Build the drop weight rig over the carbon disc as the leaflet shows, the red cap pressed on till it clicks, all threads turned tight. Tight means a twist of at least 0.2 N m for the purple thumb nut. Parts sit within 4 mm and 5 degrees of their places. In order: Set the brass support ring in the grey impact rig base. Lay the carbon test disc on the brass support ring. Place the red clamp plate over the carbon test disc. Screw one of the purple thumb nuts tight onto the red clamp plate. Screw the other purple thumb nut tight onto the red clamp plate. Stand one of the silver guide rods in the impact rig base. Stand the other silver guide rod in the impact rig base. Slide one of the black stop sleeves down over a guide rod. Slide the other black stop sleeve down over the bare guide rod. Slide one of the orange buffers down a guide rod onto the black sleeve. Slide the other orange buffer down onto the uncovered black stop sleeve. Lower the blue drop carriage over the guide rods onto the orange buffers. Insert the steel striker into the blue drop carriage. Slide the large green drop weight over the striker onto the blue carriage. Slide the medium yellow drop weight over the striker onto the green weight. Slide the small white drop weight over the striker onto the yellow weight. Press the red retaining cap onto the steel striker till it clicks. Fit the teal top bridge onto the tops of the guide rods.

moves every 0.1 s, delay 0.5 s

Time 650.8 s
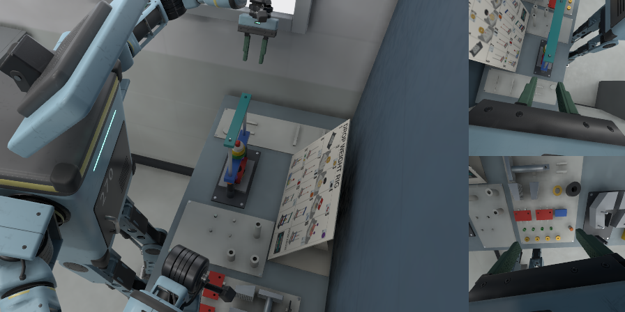C554 R478734312500600500490500400110e436686248 L515699481487588455403499526039e450672521

done
